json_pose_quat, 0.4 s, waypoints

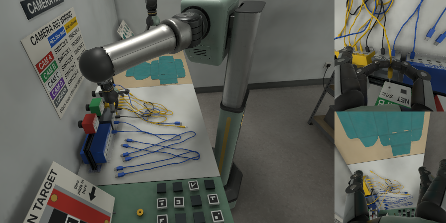R 515 -276 337, 0 1 -100, -91 -42 0, 126, tips 0 -76 145, 23 102 129, 0 74 147, -23 102 129. L 448 302 154, 11 -25 -96, -42 87 -27, 0, tips 0 10 129, 23 -86 141, 0 -7 131, -23 -87 140. Base. Camera -209 936 791, 38 -69 -62, -90 -44 -5
{"right": {"position": [0.515, -0.276, 0.337], "rotation": [0.001, -0.842, 0.539, 0.003], "gripper": 0.126, "thumb": [0.000, -0.076, 0.145], "index": [0.023, 0.102, 0.129], "middle": [0.000, 0.074, 0.147], "ring": [-0.023, 0.102, 0.129]}, "left": {"position": [0.448, 0.302, 0.154], "rotation": [0.025, -0.219, 0.966, -0.136], "gripper": 0.000, "thumb": [0.000, 0.010, 0.129], "index": [0.023, -0.086, 0.141], "middle": [0.000, -0.007, 0.131], "ring": [-0.023, -0.087, 0.140]}, "base": [0.000, 0.000, 0.000]}

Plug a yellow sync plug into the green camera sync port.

{"right": {"position": [0.516, -0.276, 0.337], "index": [0.023, 0.103, 0.129], "ring": [-0.023, 0.103, 0.129]}, "left": {"position": [0.452, 0.305, 0.155], "rotation": [0.024, -0.215, 0.966, -0.140], "thumb": [0.000, 0.007, 0.127], "index": [0.023, -0.087, 0.141], "middle": [0.000, -0.002, 0.128]}}
